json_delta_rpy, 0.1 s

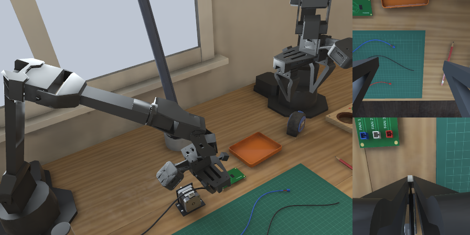R 264 -50 38, 0 12 -99, 100 0 0, 4. L 304 183 247, 0 1 -100, 6 100 1, 66. Camera 682 -299 579, -77 34 -54, 47 88 -12

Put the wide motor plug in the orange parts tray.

{"right": {"position": {"x": -0.8, "y": 3.1, "z": 9.3}, "grip": 0.00}}
